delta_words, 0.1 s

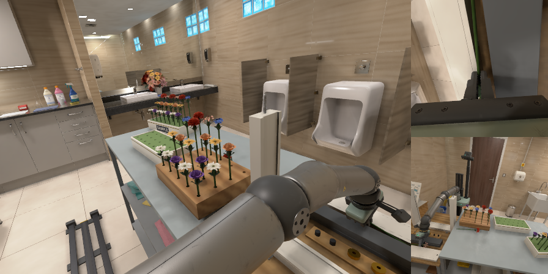R 468 529 498, 40 89 23, -77 46 -44, 5. Base. Camera 566, -4 35 93, 99 10 0

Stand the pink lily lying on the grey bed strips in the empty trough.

R down 1 tipaway 0 close 5 B500500500
